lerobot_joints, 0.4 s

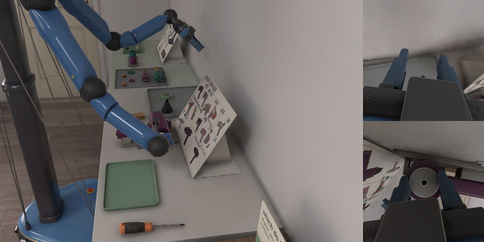R joints 38 27 40 54 -102 34, 491 -309 52, 15 88 -44, -94 -1 -34, 48. L joints 3 33 84 27 -75 -16, 751 154 301, 64 -41 -65, -37 -91 20, 50. Torso joints 793. Base. Camera 369 -1476 802, 15 86 -49, 99 -17 1
{"right_j1.pos": 37.6, "right_j2.pos": 27.2, "right_j3.pos": 39.5, "right_j4.pos": 54.1, "right_j5.pos": -102.0, "right_j6.pos": 33.9, "right_grip.pos": 51, "left_j1.pos": 3.2, "left_j2.pos": 33.1, "left_j3.pos": 84.3, "left_j4.pos": 27.1, "left_j5.pos": -75.3, "left_j6.pos": -16.5, "left_grip.pos": 53, "t1.pos": 793.1, "forward.pos": 0.0, "left.pos": 0.0, "turn_left.pos": 0.0}

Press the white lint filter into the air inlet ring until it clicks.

{"right_j1.pos": 36.9, "right_j2.pos": 26.5, "right_j3.pos": 40.7, "right_j4.pos": 54.3, "right_j5.pos": -102.1, "right_j6.pos": 34.4, "right_grip.pos": 41, "left_j1.pos": 3.3, "left_j2.pos": 33.1, "left_j3.pos": 84.2, "left_j4.pos": 27.2, "left_j5.pos": -75.3, "left_j6.pos": -16.6, "left_grip.pos": 53, "t1.pos": 793.1, "forward.pos": 0.0, "left.pos": 0.0, "turn_left.pos": 0.0}
